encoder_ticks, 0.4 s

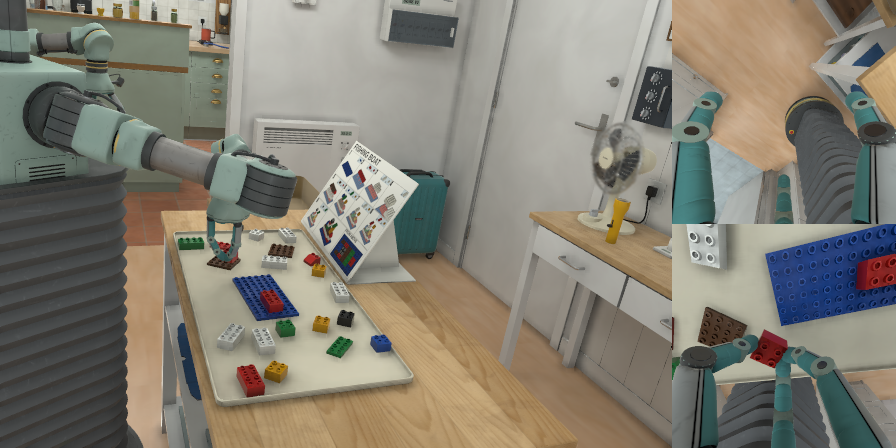R joints 71 64 -83 133 -137 107 10, 349 -284 75, -1 0 -100, -91 -41 1, 17, tips 0 -40 146, 5 1 147, -5 2 147. L joints 105 72 -94 109 -124 122 -49, 417 408 229, 0 0 -100, 71 -71 0, 142, tips 0 82 147, 71 -41 147, -71 -41 147. Torso joints 363. Base. Camera -472 -1247 648, 73 58 -35, 65 -75 12
2852,2774,1106,3559,486,3270,2163,17,0,-40,146,5,1,147,-5,2,147,3243,2864,984,3291,640,3435,1490,142,0,82,147,71,-41,147,-71,-41,147,363,0,0,2048

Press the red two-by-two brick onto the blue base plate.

2817,2846,1151,3527,504,3251,2291,35,0,-15,138,-26,-15,119,27,-15,119,3243,2864,984,3291,639,3435,1490,142,0,82,147,71,-41,147,-71,-41,147,363,0,0,2048
